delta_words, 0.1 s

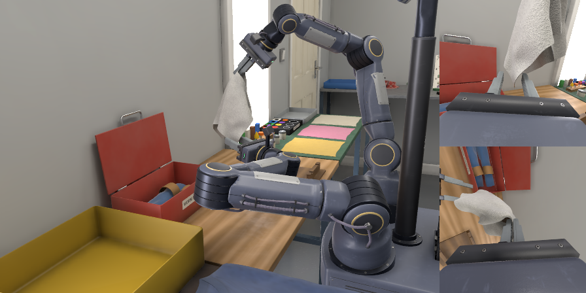R 56 143 1327, -63 71 33, -63 -71 33, 3. L 34 351 1269, -64 -17 75, 76 0 65, 39. Camera 560, -1 28 96, 100 4 0

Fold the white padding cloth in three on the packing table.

R right 0 open 2 L right 0 tipaway 0 close 11
